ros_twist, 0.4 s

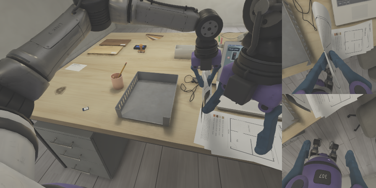R 444 31 276, 0 0 -100, 0 -100 0, 100. L 610 231 199, 17 -5 -98, 67 -73 15, 2. Camera 206 -53 519, 34 71 -62, 87 -49 -8

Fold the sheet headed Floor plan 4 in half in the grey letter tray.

right_twist: {linear: {x: 0.000, y: 0.002, z: 0.000}, angular: {x: 0.00, y: 0.00, z: 0.00}}
right_gripper: {position: 0.100}
left_twist: {linear: {x: -0.092, y: 0.219, z: -0.016}, angular: {x: -0.27, y: -0.25, z: 0.02}}
left_gripper: {position: 0.004}
